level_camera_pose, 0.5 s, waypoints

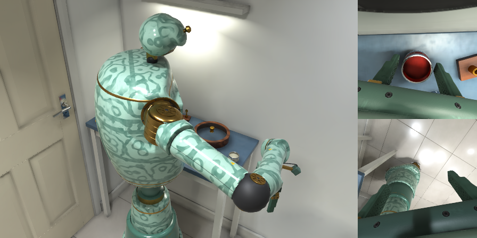R 325 827 761, 0 100 0, 17 0 -99, 110. L -108 1016 1693, 11 99 11, 68 0 -73, 66. Base. Camera 1051, 1 55 83, 100 -3 0
R581707440500600500517500401110 L473754673511599511568500427066 B500500500

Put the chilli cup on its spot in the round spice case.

L473754673511599511569500427045 B500500499
